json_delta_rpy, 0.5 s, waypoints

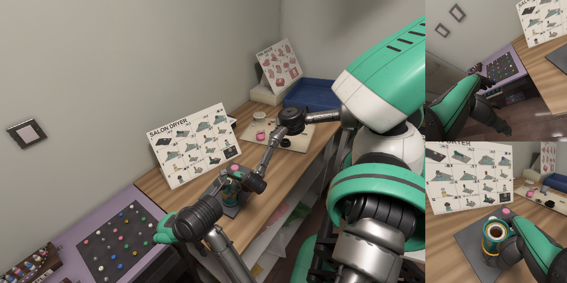R 511 98 85, 44 19 -88, 38 -92 -1, 54, tips 16 11 124, 24 80 125, 6 80 125, -10 43 56, -22 41 51. L 445 429 278, 0 0 -100, -100 0 0, 96, tips 15 12 123, 21 -106 124, 4 -106 125, -13 -107 122, -28 -104 102. Base. Camera 164 602 799, 49 -64 -59, -84 -52 -15

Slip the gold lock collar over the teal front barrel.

{"right": {"position": {"x": 0.6, "y": -0.3, "z": -0.2}, "rotation": {"roll": 0.0, "pitch": 0.1, "yaw": 7.6}, "grip": 0.65, "thumb": {"thumb_x": -0.2, "thumb_y": -5.9, "thumb_z": 0.0}, "index": {"index_x": 0.2, "index_y": 6.0, "index_z": 0.1}, "middle": {"middle_x": 0.0, "middle_y": 5.6, "middle_z": 0.1}, "ring": {"ring_x": -0.1, "ring_y": -0.4, "ring_z": 0.9}, "little": {"little_x": 0.7, "little_y": -0.8, "little_z": 0.5}}, "left": {"position": {"x": 0.2, "y": -0.1, "z": -0.1}}, "base": {"forward": 0.0, "left": 0.1, "turn_left": 0.0}}
